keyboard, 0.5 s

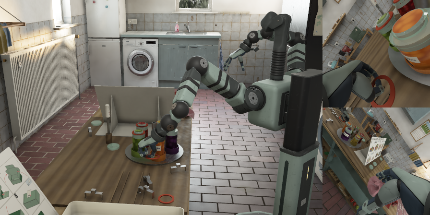R 410 387 1863, 1 100 0, -100 1 -1, 81, tips 13 -10 103, 18 89 104, 3 90 105, -11 90 102. L -61 650 1286, -1 100 0, 97 1 -23, 0, tips 14 -31 90, 16 -45 91, 5 -38 53, -9 -36 46. Base. Camera 720, 0 31 95, 100 0 0

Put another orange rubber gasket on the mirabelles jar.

L> d9 r83 w51 i4 q7 j4
